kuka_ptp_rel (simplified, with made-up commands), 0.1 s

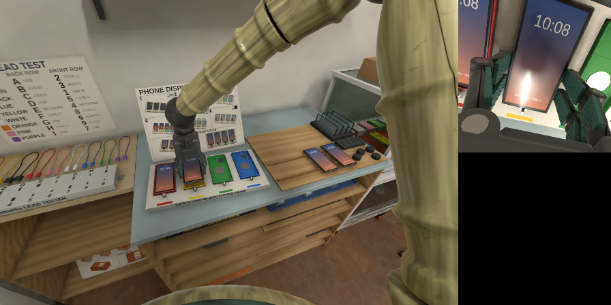R joints 137 0 46 108 -42 -48 54, 609 139 910, 1 0 -100, 25 -97 0, 70. Torso joints 533. Base. Camera 135 0 1391, 76 0 -65, 1 -100 0

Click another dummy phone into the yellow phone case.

PTP_REL {A1 -0.24, A2 -0.05, A3 -0.12, A4 0.10, A5 0.06, A6 0.16, A7 -0.04}
GRIP(61.8)
